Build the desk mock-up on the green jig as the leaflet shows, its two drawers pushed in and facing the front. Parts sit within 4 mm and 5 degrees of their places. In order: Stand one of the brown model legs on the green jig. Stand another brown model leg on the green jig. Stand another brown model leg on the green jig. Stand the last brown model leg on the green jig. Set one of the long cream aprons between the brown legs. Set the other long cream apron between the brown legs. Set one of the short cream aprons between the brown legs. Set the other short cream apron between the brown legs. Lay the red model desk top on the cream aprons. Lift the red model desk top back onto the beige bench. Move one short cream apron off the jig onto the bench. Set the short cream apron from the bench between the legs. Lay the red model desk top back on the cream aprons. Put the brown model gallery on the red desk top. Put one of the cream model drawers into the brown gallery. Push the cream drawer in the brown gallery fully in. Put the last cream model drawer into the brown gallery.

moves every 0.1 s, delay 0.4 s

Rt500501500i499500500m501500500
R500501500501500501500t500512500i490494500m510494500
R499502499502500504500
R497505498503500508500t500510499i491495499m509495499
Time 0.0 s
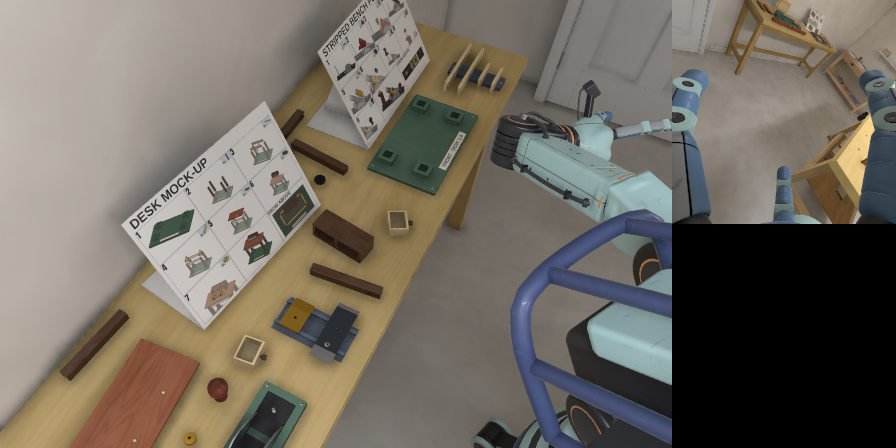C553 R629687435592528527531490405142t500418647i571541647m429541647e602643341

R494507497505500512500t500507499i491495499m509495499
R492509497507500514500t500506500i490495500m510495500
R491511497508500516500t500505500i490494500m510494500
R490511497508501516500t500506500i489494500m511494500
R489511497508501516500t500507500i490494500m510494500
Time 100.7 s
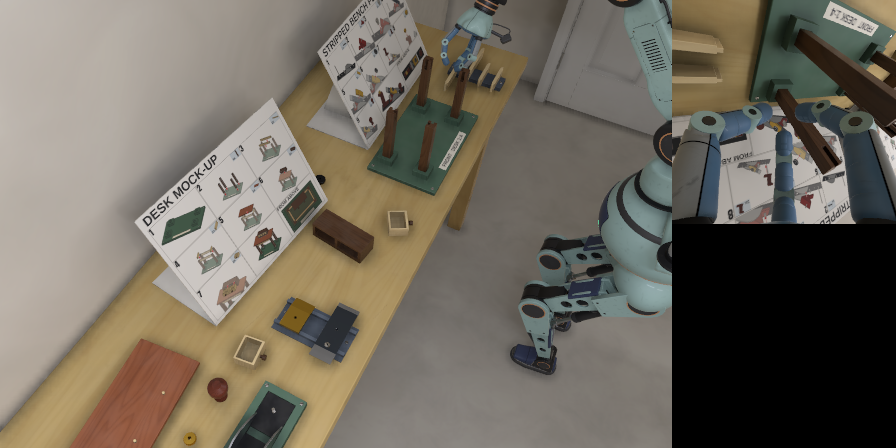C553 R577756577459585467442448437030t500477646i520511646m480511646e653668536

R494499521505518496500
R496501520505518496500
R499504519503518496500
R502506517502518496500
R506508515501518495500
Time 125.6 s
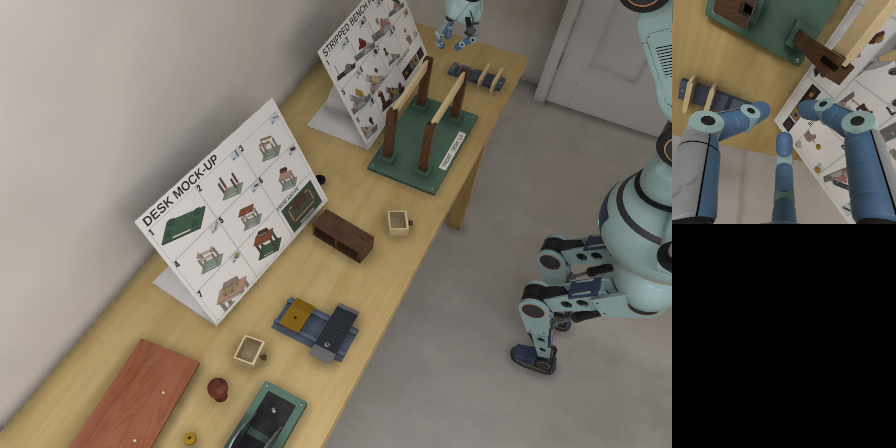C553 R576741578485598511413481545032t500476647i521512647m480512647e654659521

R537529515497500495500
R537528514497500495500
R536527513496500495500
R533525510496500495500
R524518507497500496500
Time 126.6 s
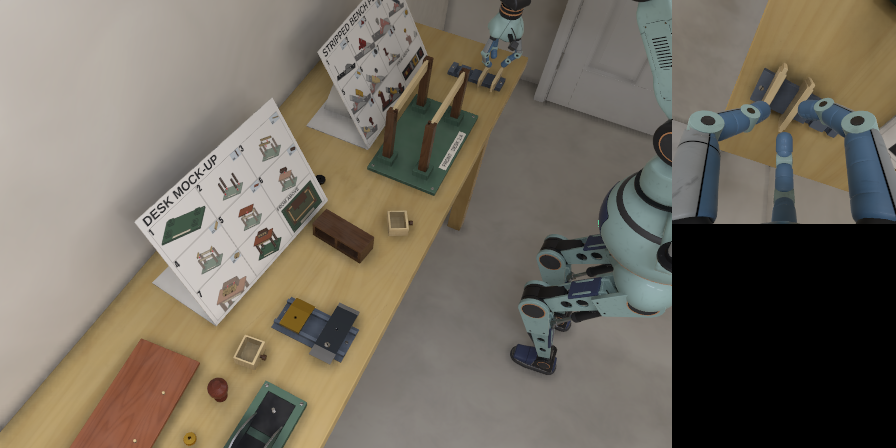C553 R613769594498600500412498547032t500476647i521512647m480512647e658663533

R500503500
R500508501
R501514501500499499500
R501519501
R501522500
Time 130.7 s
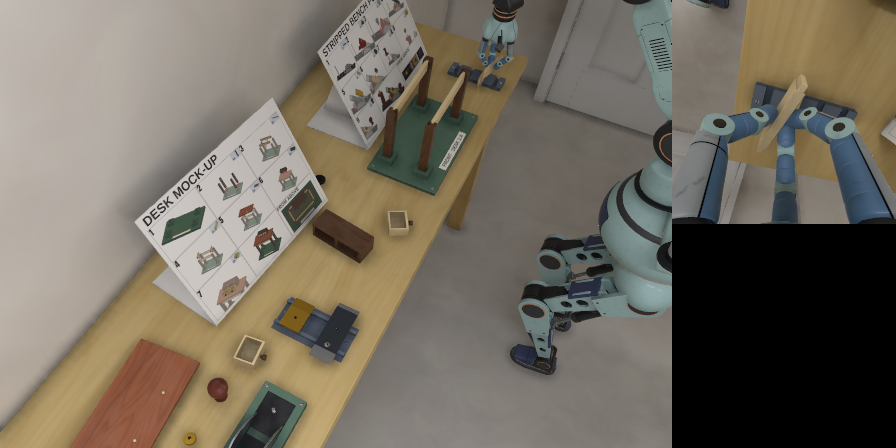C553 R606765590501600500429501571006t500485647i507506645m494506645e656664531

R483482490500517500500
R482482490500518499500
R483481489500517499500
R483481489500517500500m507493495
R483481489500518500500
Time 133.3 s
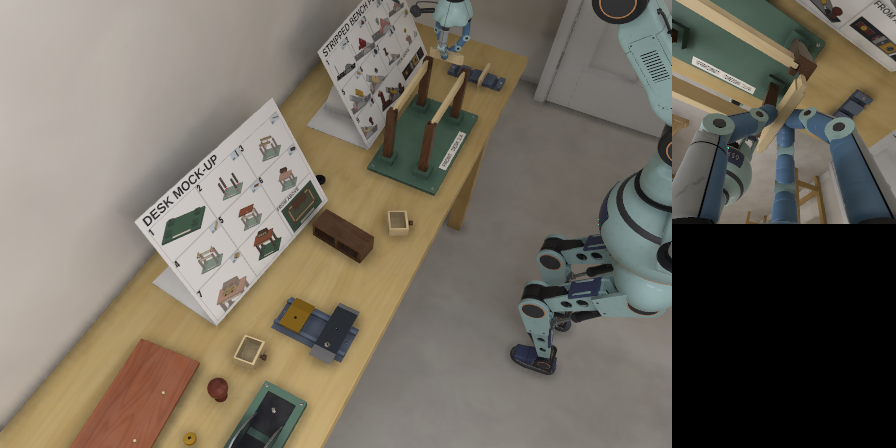C553 R569736561503600495547503588006t500484647i507506645m494505645e643667521

R499504500
R498504501
R498504501
R499504501500500501500
R500504500
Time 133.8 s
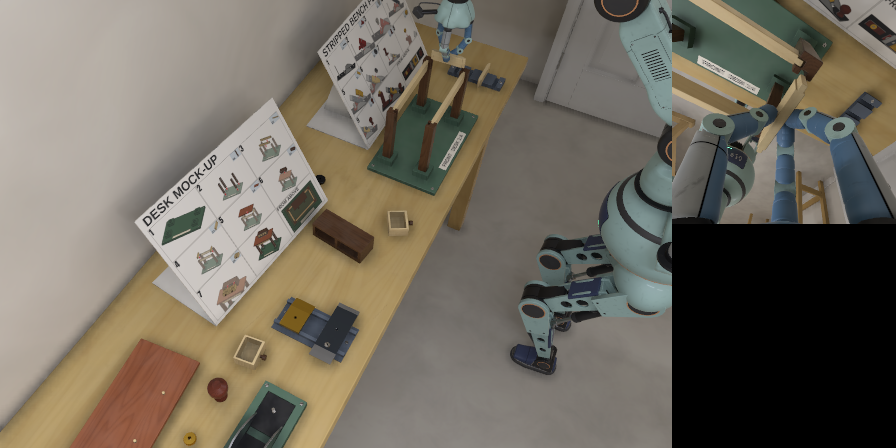C553 R570738560501600491547507588006t500484647i507506645m494505645e643667522

R501504499501500502500
R502504499502500504500
R502502499
hold
hold
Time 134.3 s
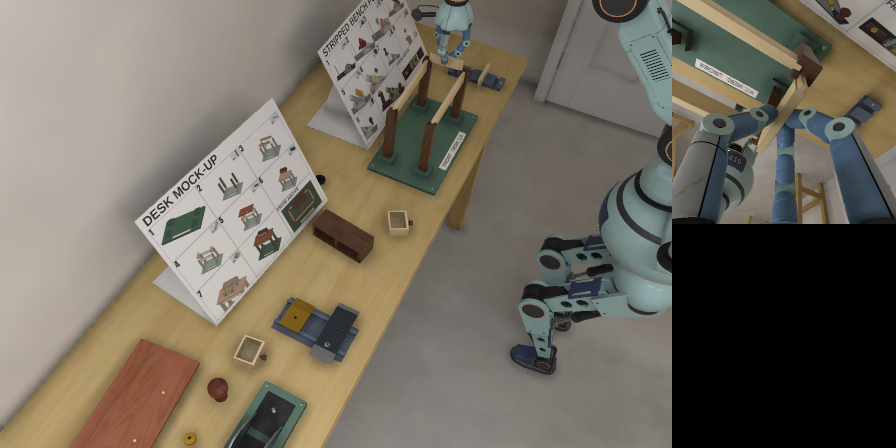C553 R570740561500600491547508588006t500484647i507505645m494505645e644667522

hold
hold
R500502500
R500505500
R500509500
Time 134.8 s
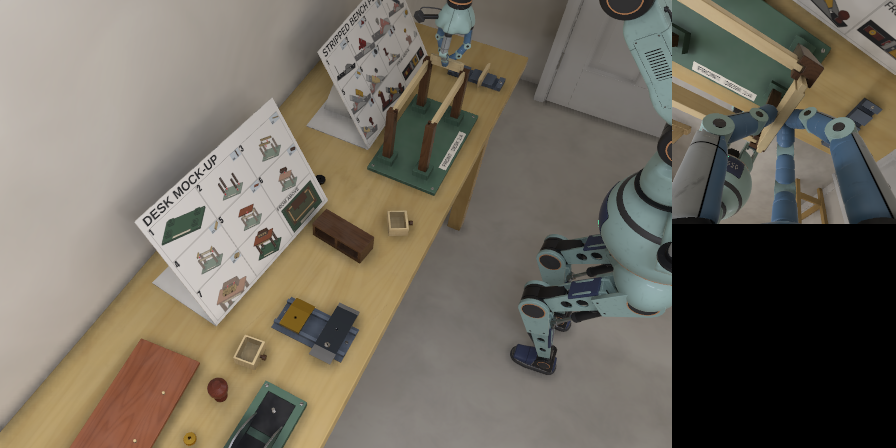C553 R570741561497600493546508588006t500484647i507505645m494505645e645665521

R500510500
R500509500
R500506500t500507497i495494496m504494497
R500503500t500502499i498498499m501498499
Rt500499500i501501500m499501500
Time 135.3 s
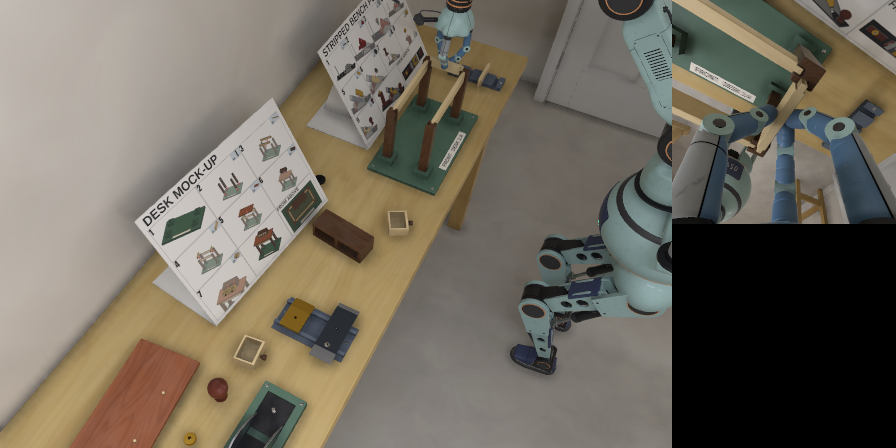C553 R570744561497600493546508588006t500484647i507505645m494505645e645666521

Rt500497500i503502500m497502500
Rt500496500i505503500m496502500
Rt500489500i513507501m485507501
Rt500493499i512505501m487506501
Rt500497499m490504501
hold
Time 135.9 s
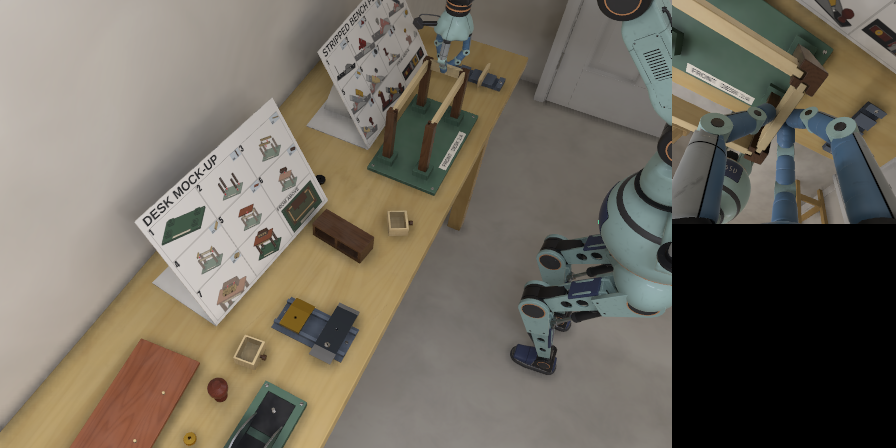C553 R570746561497600493546508588011t500481647i509507645m492507645e645666521

Rt500501500
hold
hold
R500495500
R500490501
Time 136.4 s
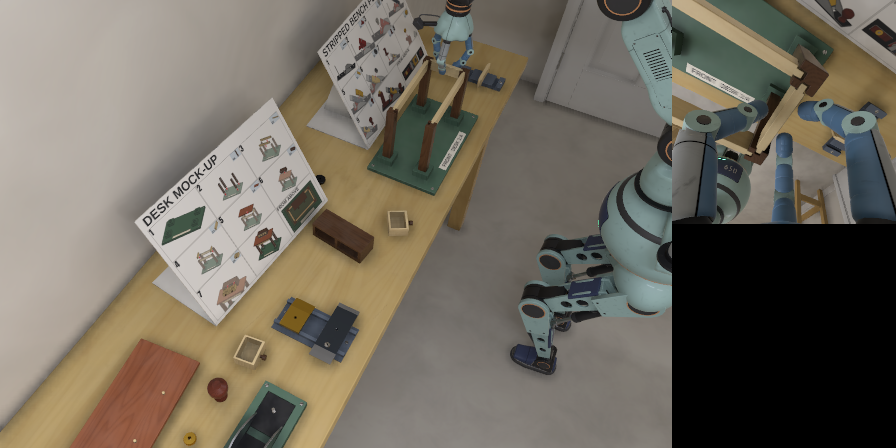C553 R570746561497600493546508588034t500475646i521512646m479512646e645666521

R500483502501499500500t500504499i496497499m504497499
R500478505502498501500t500499500i501500500m499500500
R500481510504494503500t500503499i496498499m504498499
R500487515506490504500t500500501i501501501m499501501
R500493518507488505500
R499498520508486505500t500499501
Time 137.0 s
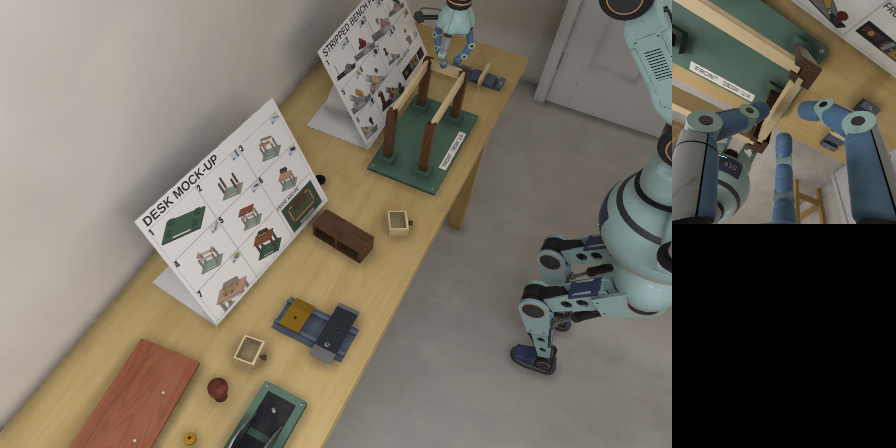C553 R570738562496600495544506590031t500476646i520511646m480511646e646665521

R500502521509485505500
R500504522509484504500
R500506522508483503500
R501508523507483502500
R503510523506483502500
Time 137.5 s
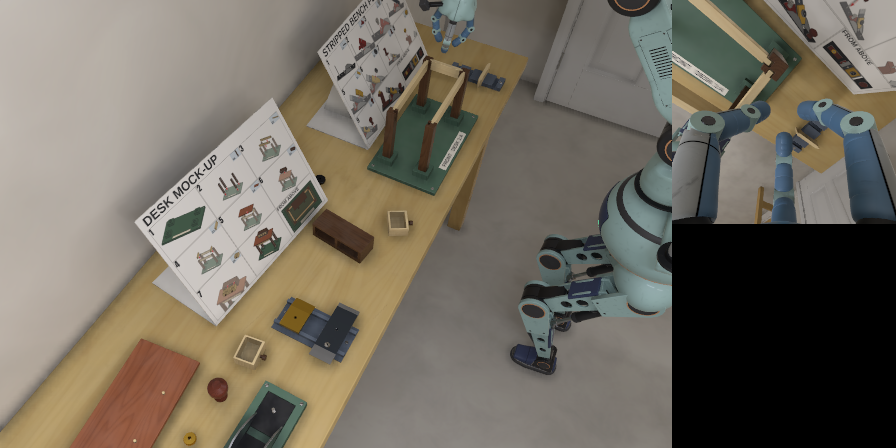C553 R569736572487599506522497597031t500476647i520512647m480512647e649663521

R505511522506483501500
R508513520505483500500
R511513518504483499500
R514514516504482498500
R517514514504483497500
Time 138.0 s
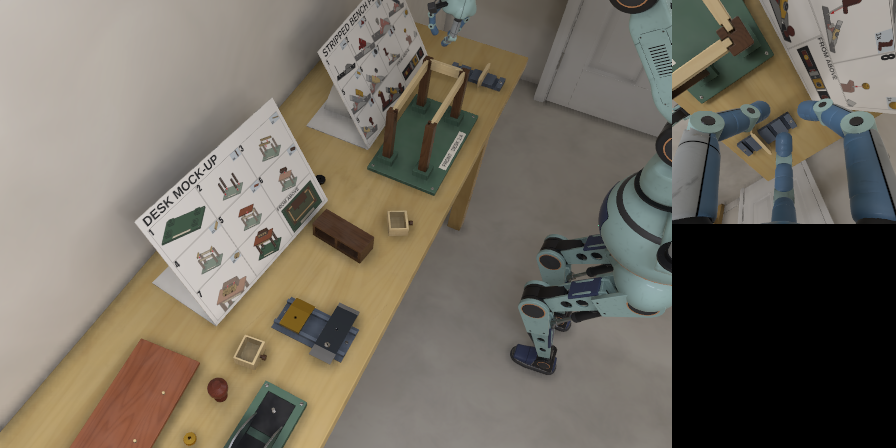C553 R570740584480597513491485598032t500476647i520512647m480512647e650663524

R519514512503483497500
R521515510503482496500
R523515508502483495500
R525515507501483494500
R525517506500483493500
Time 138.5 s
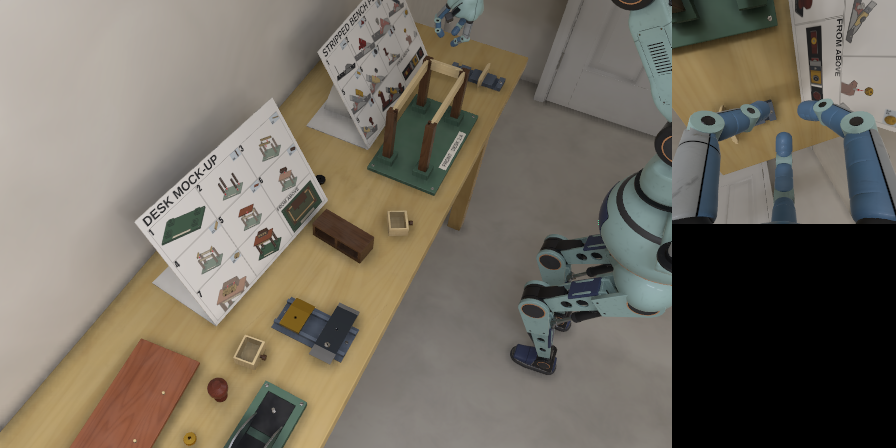C553 R579749594480597513455479587032t500476647i520512647m480512647e652664528

R526519505499483493500
R526521504498484493500
R525522504497484492500
R524522505496485492500
R521521505496486492500
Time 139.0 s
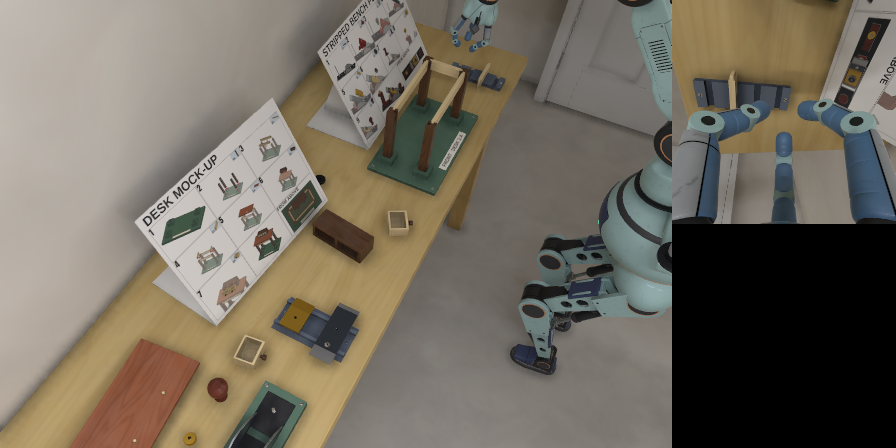C553 R592757597486599509430484569032t500476647i520512647m480512647e654664531

R516515503497490494500
R510509501498494496500
R505504500
hold
hold
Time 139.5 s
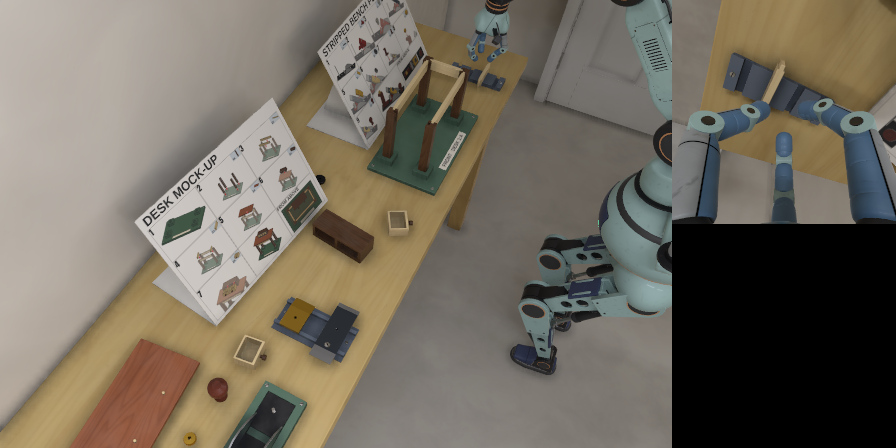C553 R604768599498600501413498549032t500476647i520512647m480512647e654669537

R500504500
R501508500
R501514500
R501519500500499500500
R500522500
R500522500
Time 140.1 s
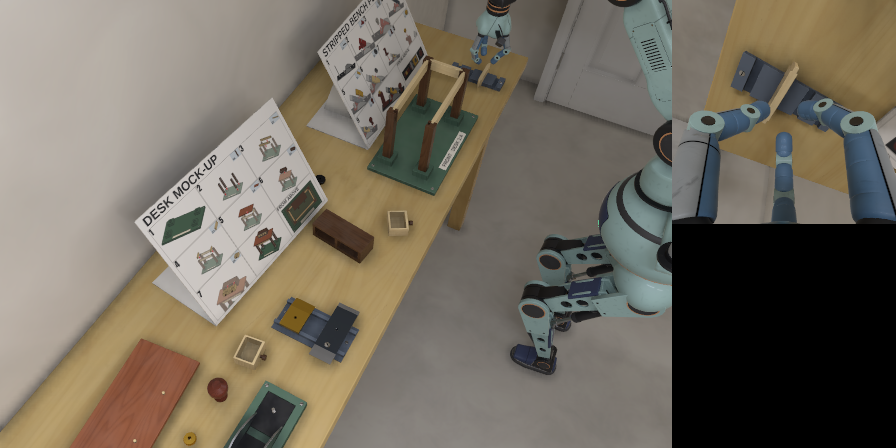C553 R605770599500600500412500547032t500476647i520512647m480512647e653670538

R501517500
R501510500
R500504500
hold
hold
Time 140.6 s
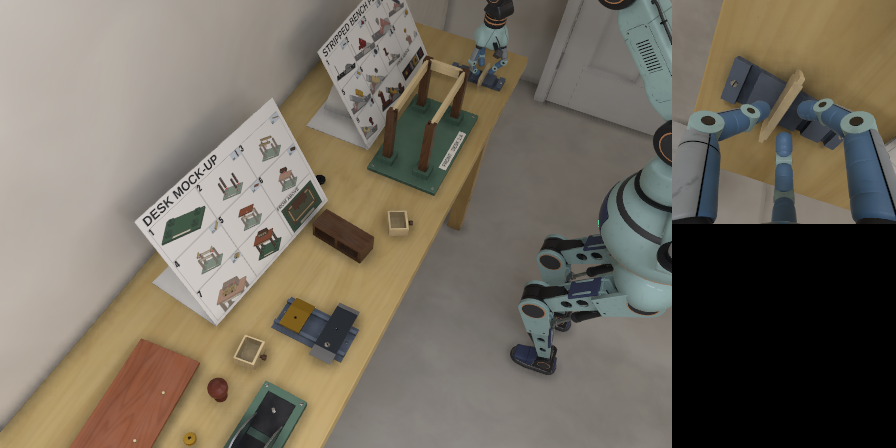C553 R606781599500600500411500546032t500476647i520512647m480512647e651674541

Rt500506500i495497500m505497500
hold
Rt500506500i495497500m505497500
Rt500506500i495497500m505497500
Rt500506500i495497500m505497500
Rt500503500i495497500m505497500
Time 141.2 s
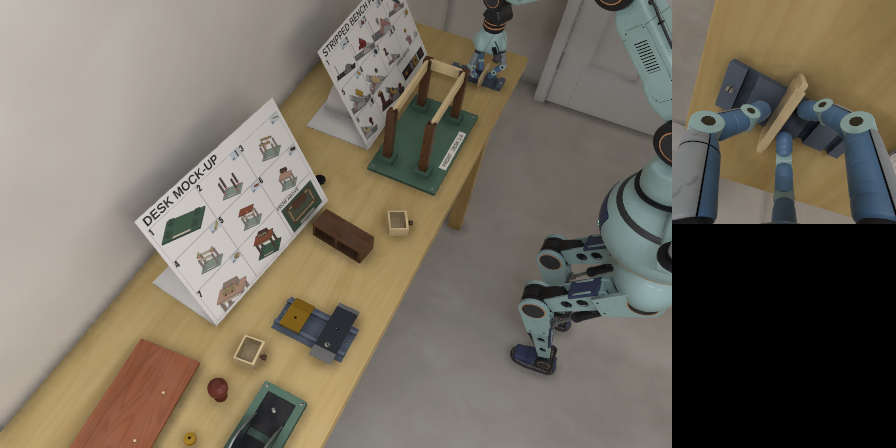C553 R606783599500600500411500546024t500481647i517510647m483510647e651674541

Rt500500499i494497499m505497499
Ri494496499m506496499
Ri499499499m506496499
Rt500506498i498497498m503498498
Rt500510496i494495496m505496496
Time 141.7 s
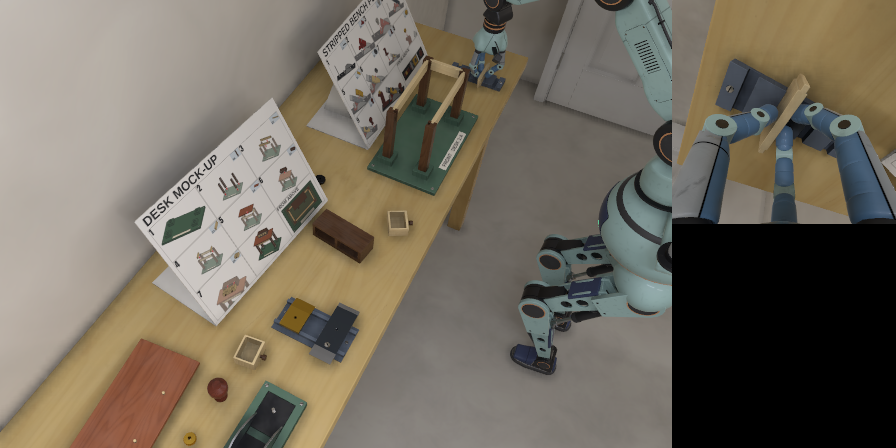C553 R606783599500600500411500546014t500484648i512508648m488508648e651674541

Rt500513495i490493494m507493494
hold
Rt500511495i493492495
Ri495492495m506492495
hold
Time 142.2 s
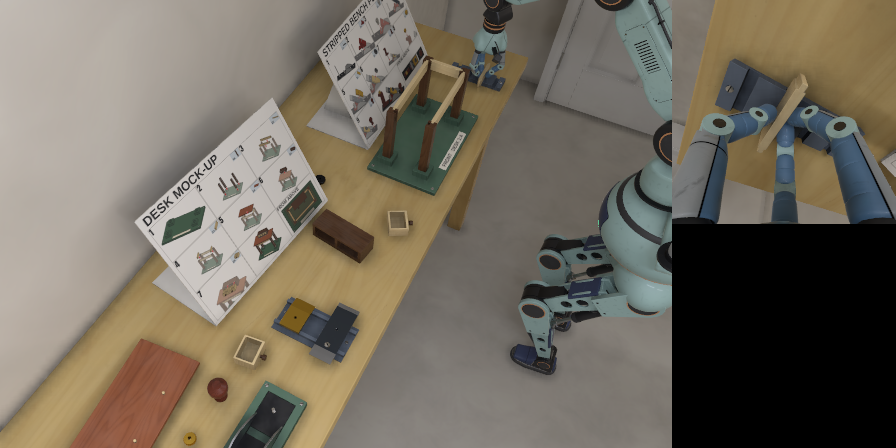C553 R606783599500600500411500546008t500484647i508506646m493506646e651674541

hold
R500495500
R499489499500499500500i495492496m505492496
R496479494500496499500i492494495m508494495
R492471489500493499500
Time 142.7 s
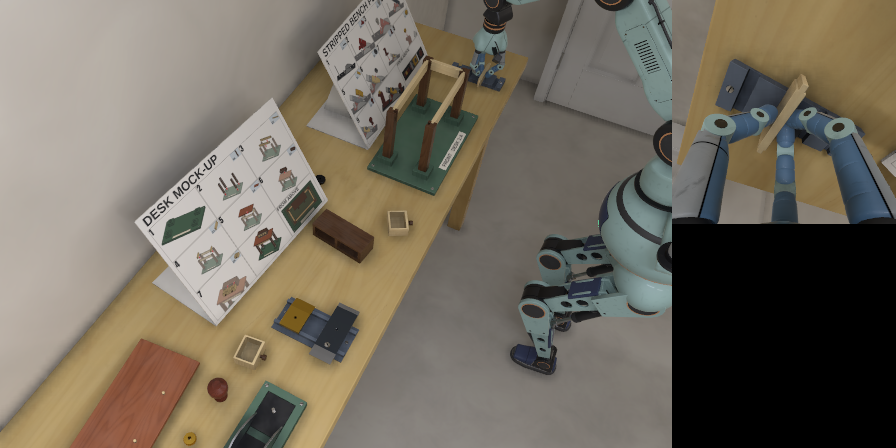C553 R606783599500600500411500546006t500485647i507506645m493506645e651674541

R487466481500489499500
R484464475500485498500
R484463472500483498500
R484463471500482499500
R483464470499482499500
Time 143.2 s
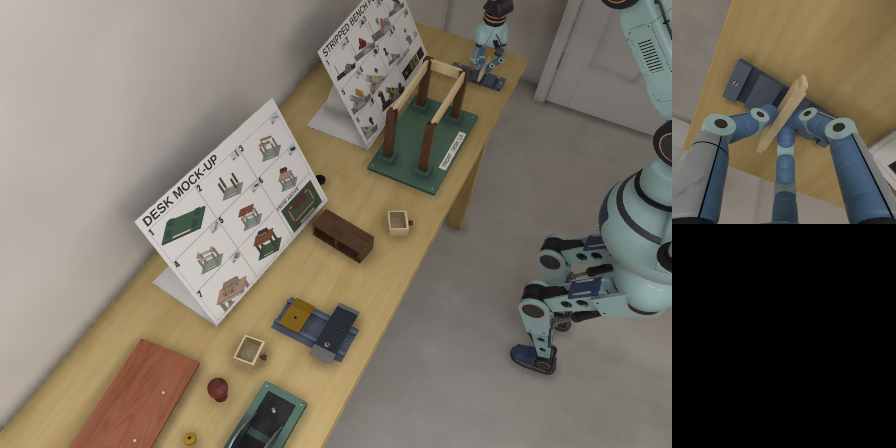C553 R603772596501600500408501539006t500485647i506506645m494506645e652668535

R483464470499483498500
R483465469500483498500
R482466468500482499500
R481469467499482499500
R479472467499482500500
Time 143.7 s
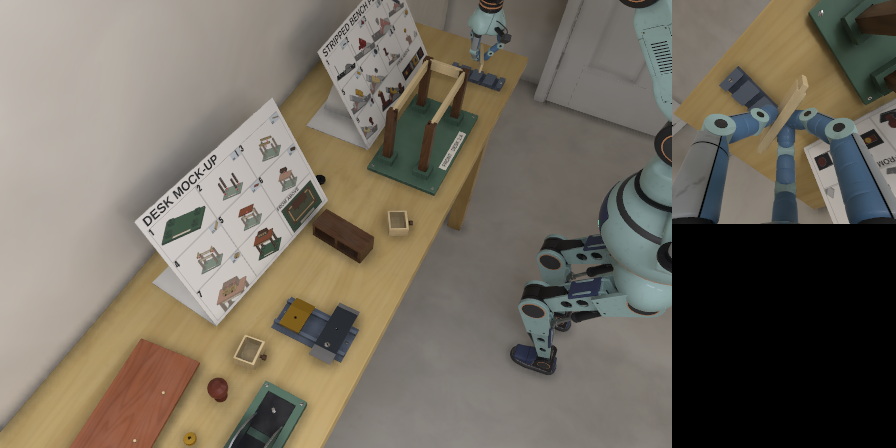C553 R594752580503600501400503507006t500485647i506506645m494506645e654661523

R475478466499482500500
R472484465499483500500
R469491464500483500500
R468495463500482500500
R468498463499482501500
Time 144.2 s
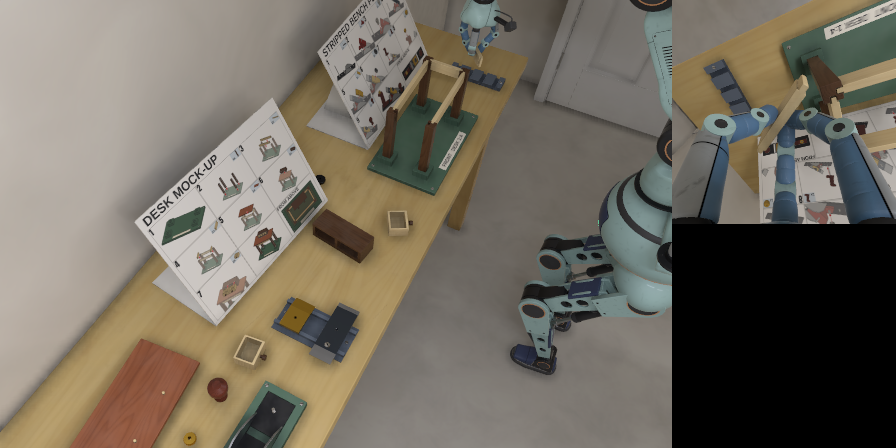C553 R584734562504600503404504473006t500485647i506506645m494506645e654657515

R467500463499482501500
R467502462500482501500
R467504462500483501500
R468505462500483501500
R469506462499483501500
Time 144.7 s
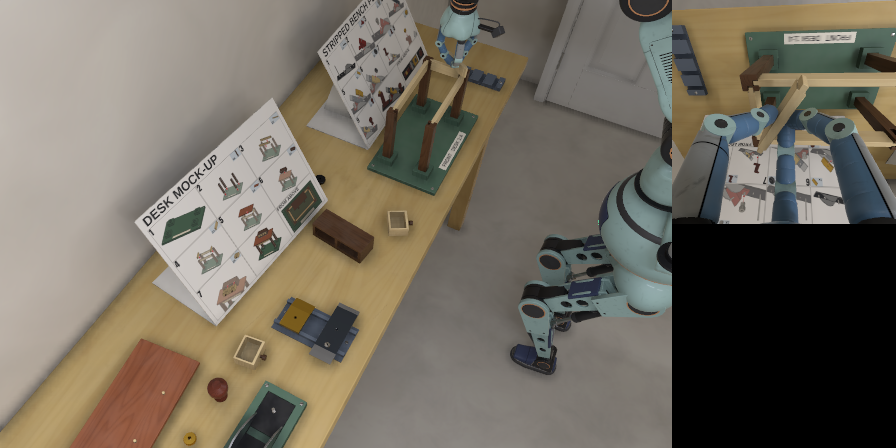C553 R565730539502600504420504440006t500485647i506506645m494506645e646661509

R470508463499483501500
R472510466500484501500
R480509475500489501500
R489505485500494501500
R495502493500497501500
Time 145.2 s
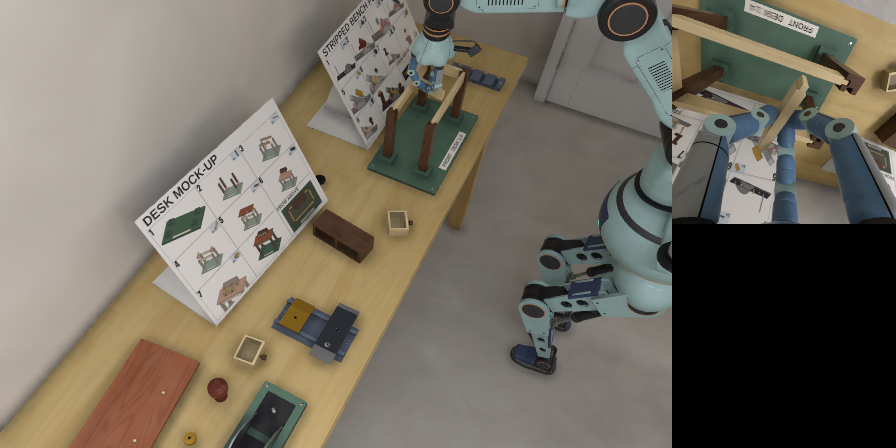C553 R550733520500600504441504419006t500485647i506506645m494506645e634669503

hold
hold
hold
R504502499502500501500
R506504497504500501500
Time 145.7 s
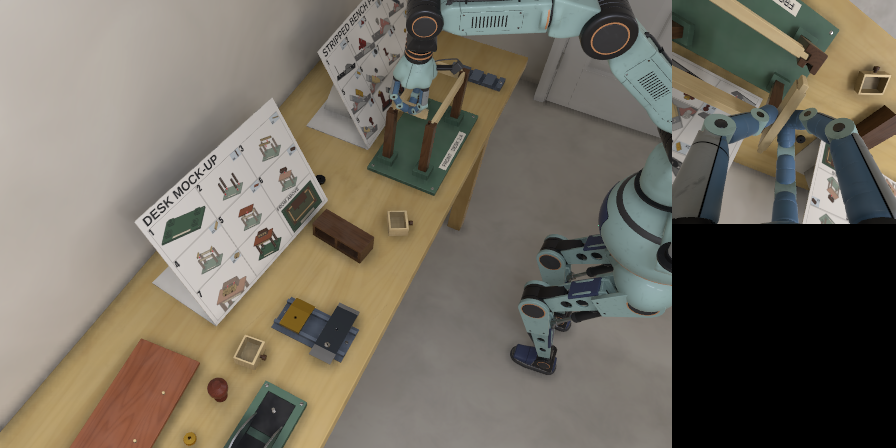C553 R542736510499600505454504411006t500485647i506506645m494506645e629673500

R505504496504500500500
R502504498
R501504499
R502504500
R502504500
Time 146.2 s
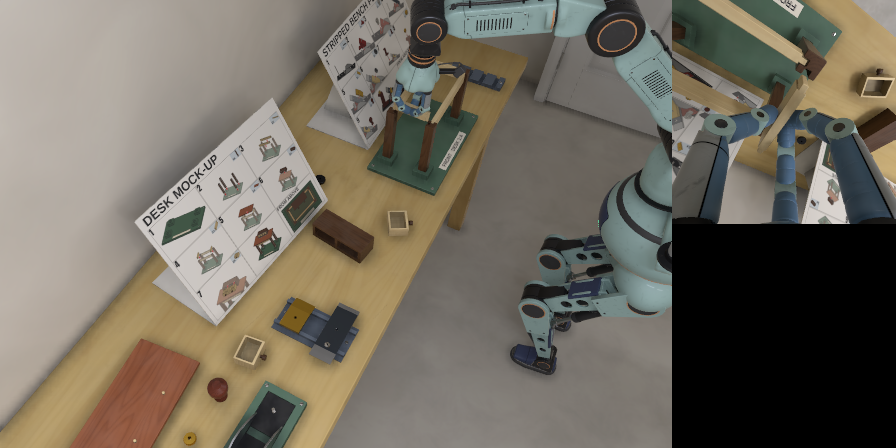C553 R544738509498600509454507411006t500485647i506506645m494506645e632670499

R500504500499500499500
R499504501498500497500
R498504501498500496500
R499503500
hold
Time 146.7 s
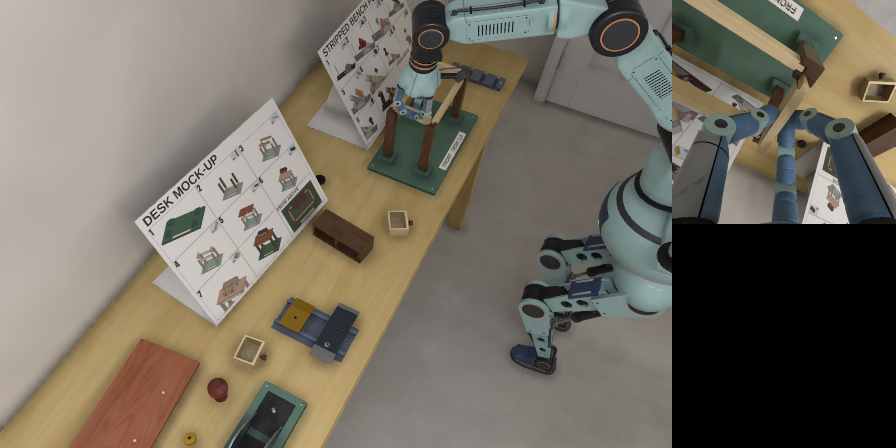C553 R544740509498600509454507411006t500485647i506506645m494506645e632670498

hold
hold
R499502500
R499505501
R500508501
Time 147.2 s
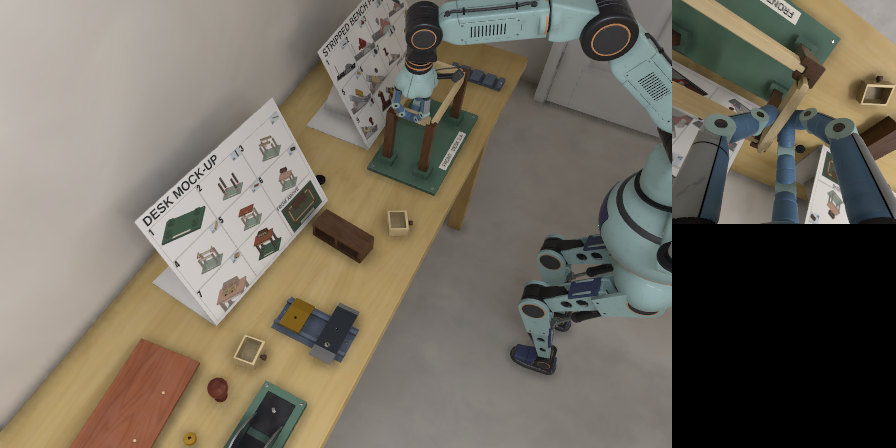C553 R544741509502600507454507411006t500485647i506506645m494506645e629673499

R501510500
R500509500
R500507500t500510495m507493495
Rt500505497i498496497m502496497
Rt500497499i508502500m492502500
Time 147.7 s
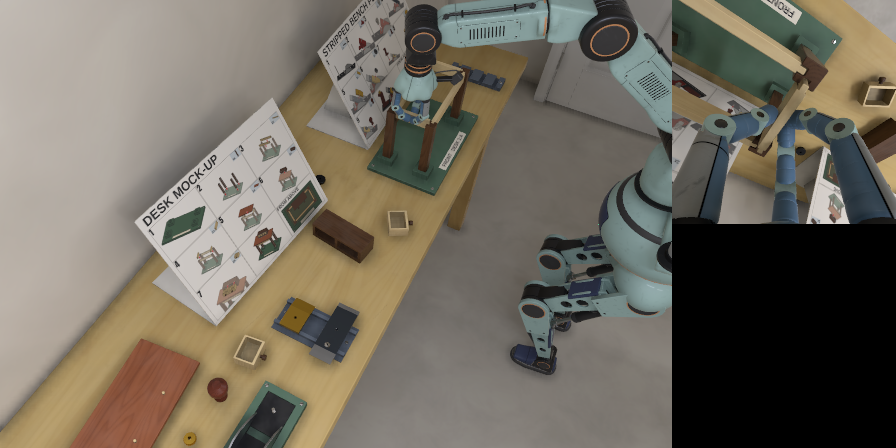C553 R544744509502600507454507411006t500485647i506506645m494506645e629673499

Rt500491499i514506501m485506501
Rt500491500i515506502m484506502
Ri511505502
Ri505502501m496502501
Ri501501500
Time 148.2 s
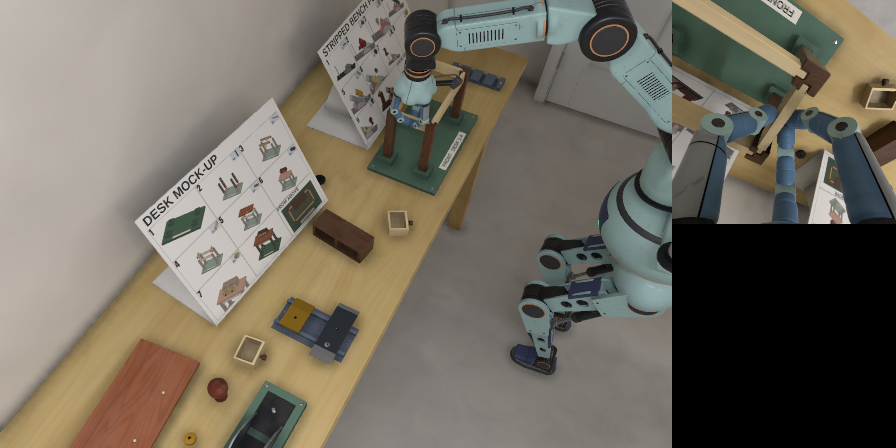C553 R544746509502600507454507411016t500481646i512508645m488508645e629673499

hold
hold
R500496500
R499490499t500494500i505503500m495503500
R499482498500500501500t500482500i516509500m485509500
R500477497500500502500t500472500i525514500m475515500
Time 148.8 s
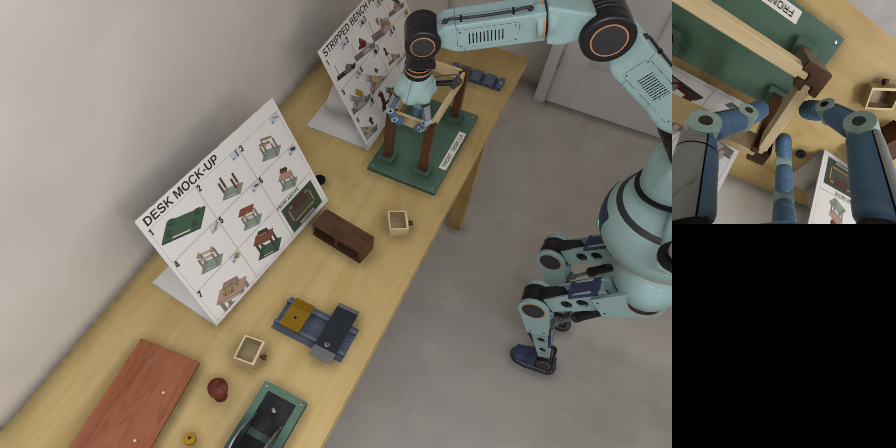C553 R544746509502600507454507411035t500475647i522513646m478512647e629673499

R502477495500499507500t500466500i531518500m469518500
R504481493501499512500t500464500i533519500m467519500
R508485492501499516500t500472499
R510487490501498518500t500486500i516509499m485509499
R512489489501498518500t500493499i507504499
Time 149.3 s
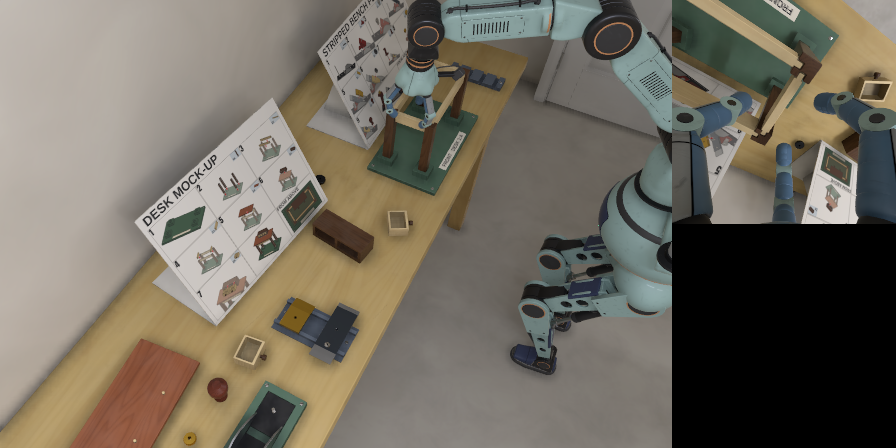C553 R544736508497600507455505411089t500446647i545526647m455526648e633669498

R513490489500498518500m497502499
R514490489500498518500
R516491489500498518500t500500499
R517492489500498518500t500501500
R516493489499498516500
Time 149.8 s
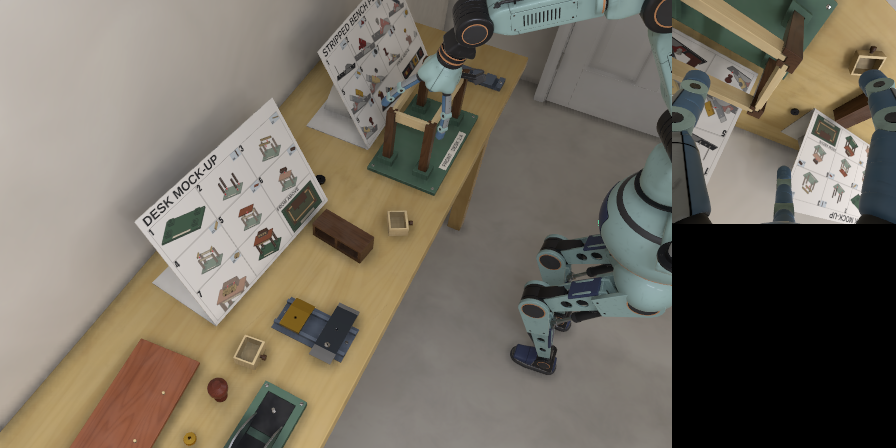C553 R548729503465593508458492410142t500418647i571541647m429541647e655653497

R512496492499498511500
R508498495499498507500
R504499497
hold
R500500500500500500500
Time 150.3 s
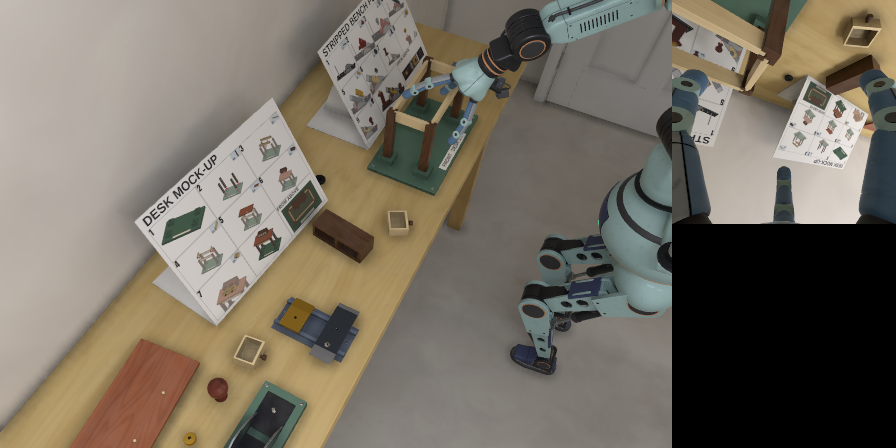C553 R556725497438579506465479408142t500418646i571541647m429541647e676645496

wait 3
B500501500
B501503500
B503506500
R499500500 B504508500
B505510500
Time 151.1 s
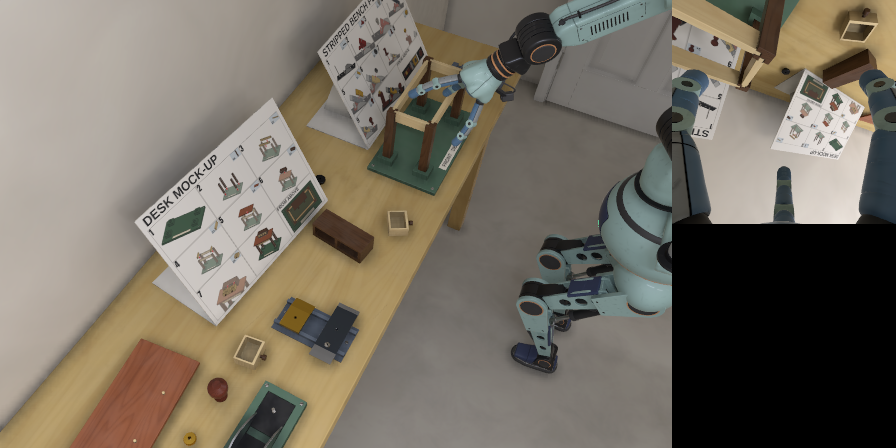C553 R557725496436577505467478408142t500418646i571541647m429541647e678645496

B506513500
B507515500
B507517500
B508519500
B510521500
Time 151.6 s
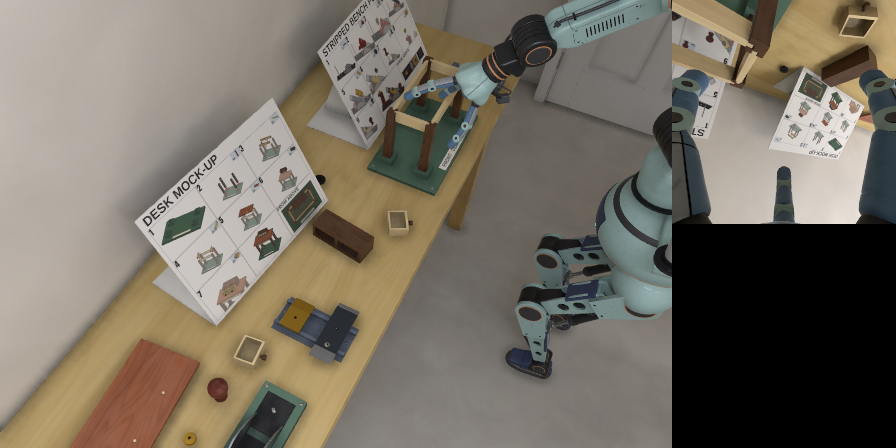C553 R553725493436577505467478408142t500418646i571541647m429541647e673645493

B511523501
B511525501
B512527500
B513529500
B513530500
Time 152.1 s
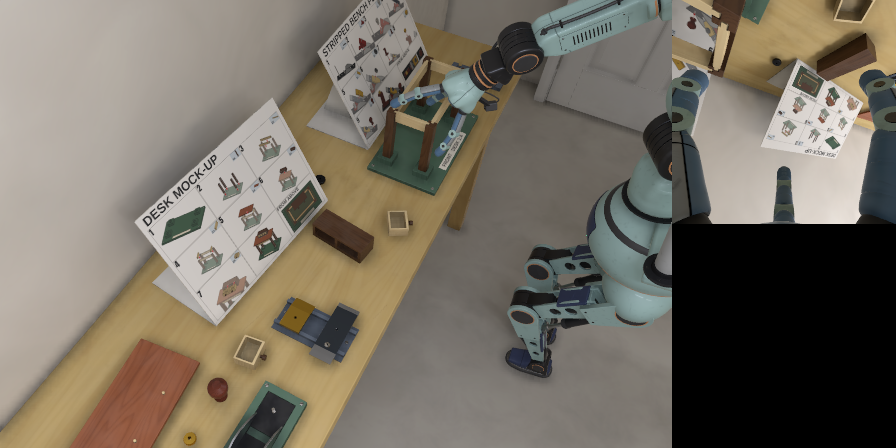C553 R543725486436577504467478408142t500418646i571541647m429541647e664645486

B514532500
B515533500
B516534500
B516535501
B516537501
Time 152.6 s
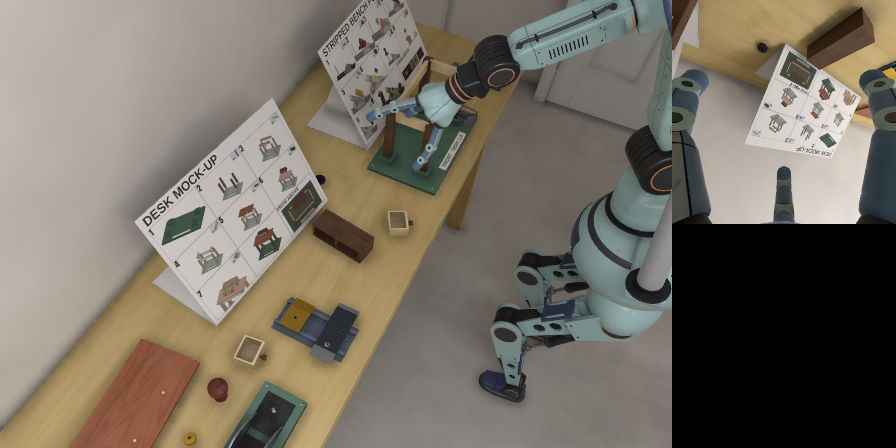C553 R529725475436577504467478408142t500418646i571541647m429541647e650645475

B517538500
B517538500
B518539500
B518539500
B518539500
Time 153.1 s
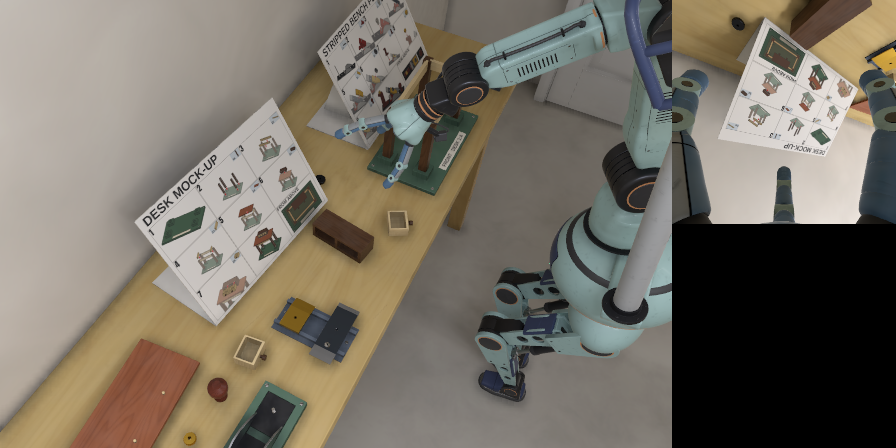C553 R513725461436577504467478408142t500418646i571541647m429541647e633645462

B518540501
B518541501
B518540500
B518540500
B517539500
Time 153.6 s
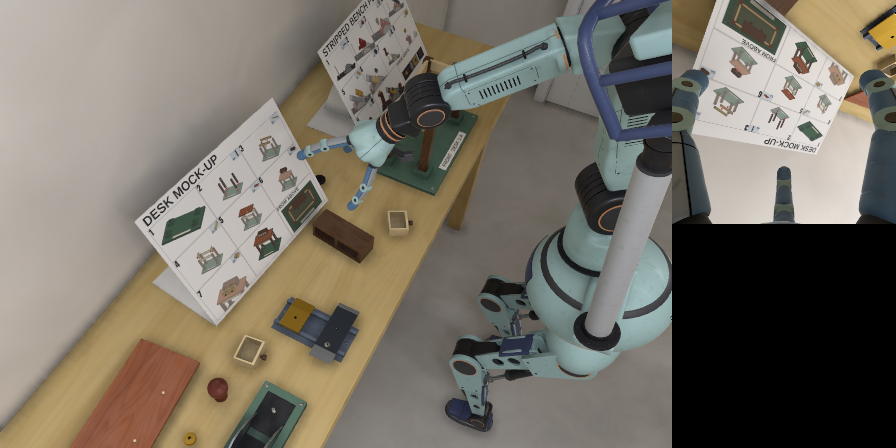C553 R494725447436577504467478408142t500418646i571541647m429541647e614645447

B517539500
B517539501
B517538501
B517537500
B516536500
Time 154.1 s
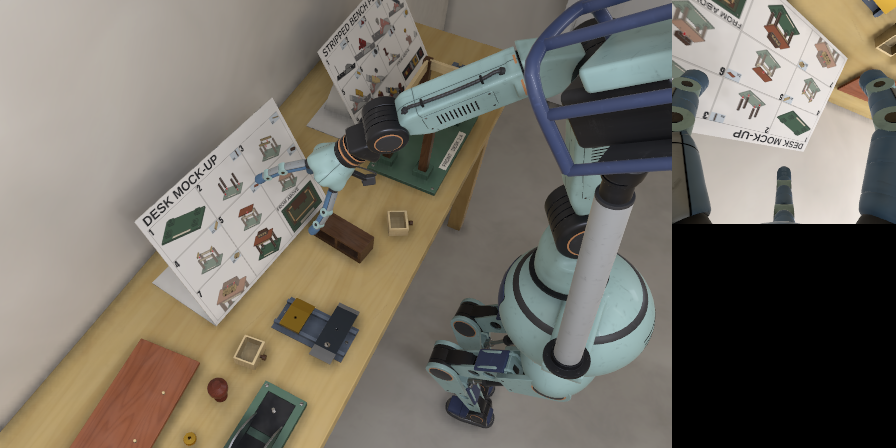C553 R477725433436577504467478408142t500418646i571541647m429541647e596645432

B516535500
B515533500
B515532500
B514531501
B513529501
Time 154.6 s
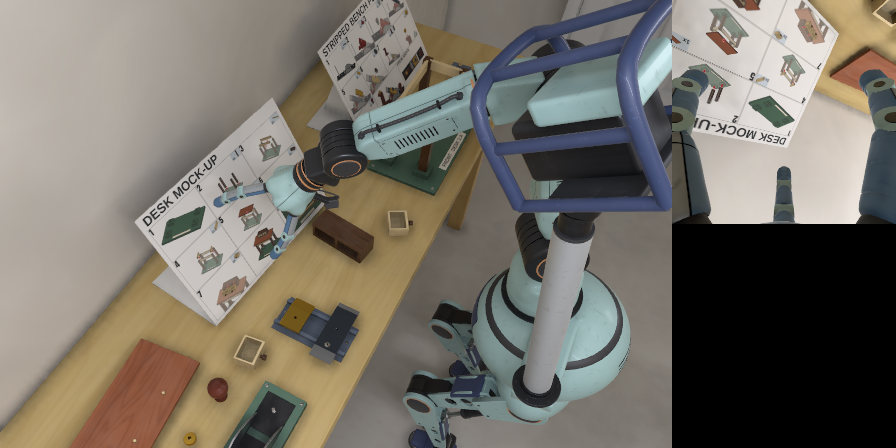C553 R459725419436577504467478408142t500418646i571541647m429541647e578645419

B512528500
B511526500
B511524500
B510522500
B509520500
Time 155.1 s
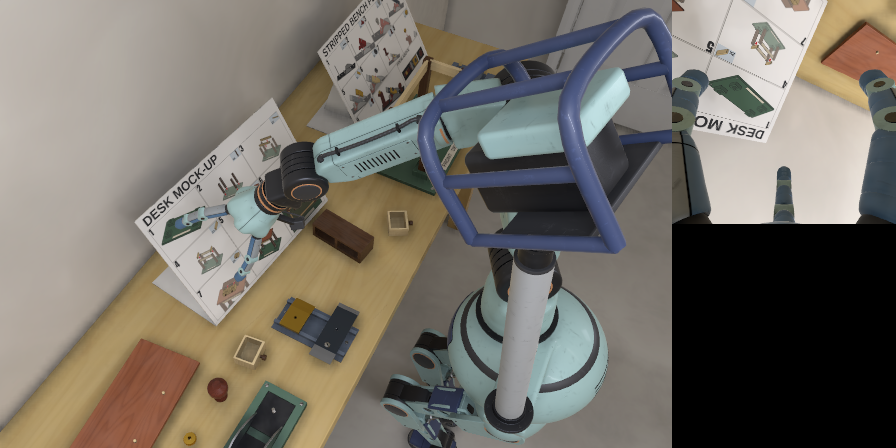C553 R444725408436577504468478408142t500418646i571541647m429541647e564645407

B508518500
B507516500
B506513500
B505511500
B504509500
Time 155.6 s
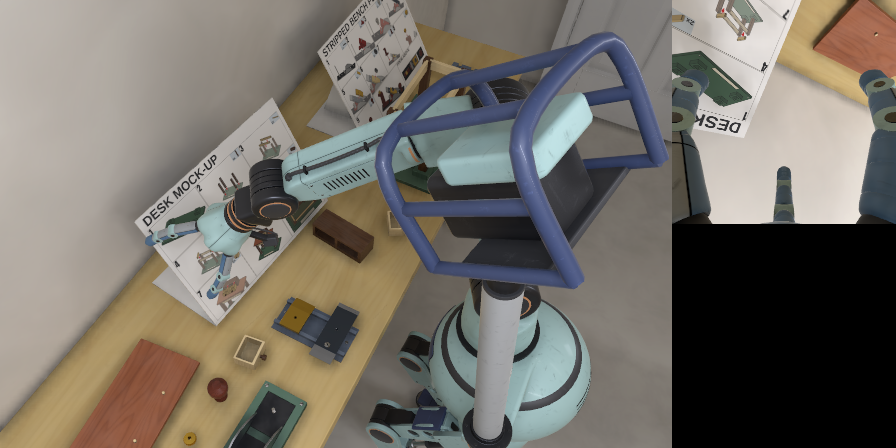C553 R434725399436577504467478408142t500418646i571541647m429541647e554645399

B503507500
B502505500
hold
hold
hold
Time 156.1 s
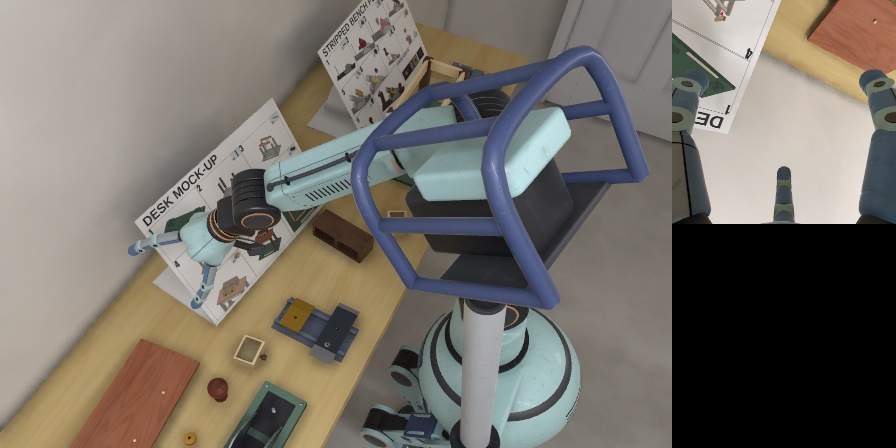C553 R428725395436577504467478408142t500418646i571541647m429541647e549645395

R497504497500500498500
R491509491500500495500
R484516483500499491500
R478523477501499488500
R475528473501500486500
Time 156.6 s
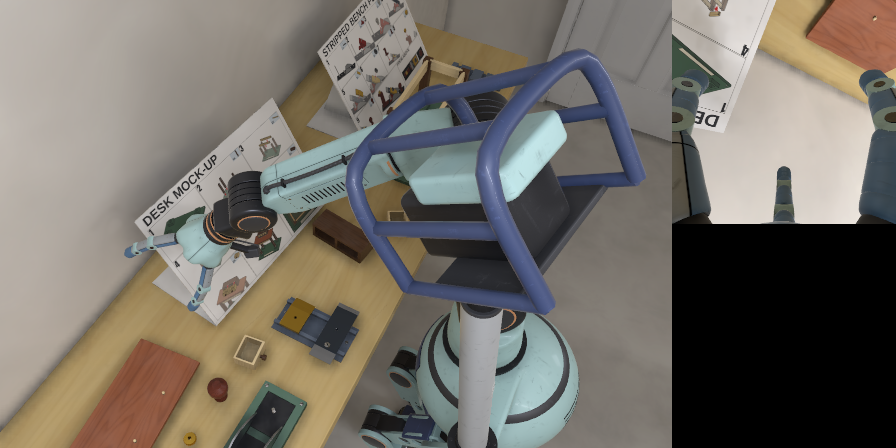C553 R428725394436577504467478408142t500418646i571541647m429541647e547645395

R475531472501500485500
R476532472501500485500
R477533472502500485500
R477535473502500484500
R479536475502500485500
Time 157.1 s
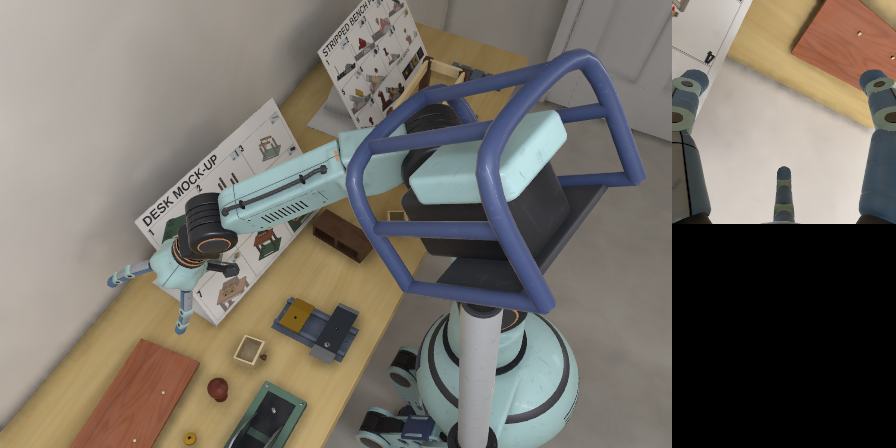C553 R417738381456590505464488408142t500418646i571541647m429541647e525653391

R482536477502500485500
R485534478502501485500
R490532481502501487500
R494528484502500489500
R497519489501500492500
